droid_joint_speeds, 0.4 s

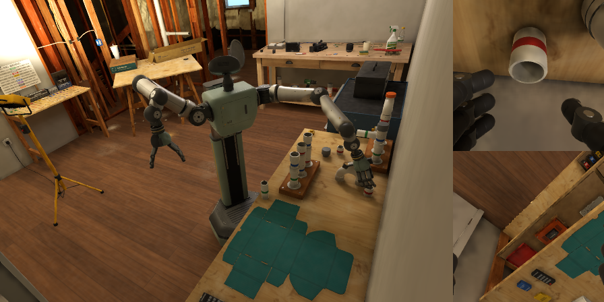R joints 11 136 -1 108 -74 42 31, 405 -498 401, 16 -1 -99, 14 99 1, 126, tips 0 -75 145, 23 74 147, 0 74 147, -23 74 147. L joints 99 36 -123 58 -55 -5 61, 761 446 100, 41 28 -87, -57 82 0, 60, tips 0 39 145, 23 -38 146, 0 -38 147, -23 -39 147. Torso joints 709. Base. Camera 1491 -581 1102, -79 28 -55, 41 90 -13

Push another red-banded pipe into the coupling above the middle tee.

[-0.01, 0.00, 0.00, -0.01, 0.00, 0.00, 0.00, 0.00, 0.000, 0.000, 0.000, 0.000, 0.000, 0.000, 0.000, 0.000, 0.000, 0.000, 0.000, 0.000, -0.04, -0.02, -0.01, -0.03, 0.02, -0.01, 0.00, 0.53, 0.000, 0.000, 0.000, 0.000, 0.000, 0.000, 0.000, 0.000, 0.000, 0.000, 0.000, 0.000, 0.000, 0.000, 0.000, 0.000]
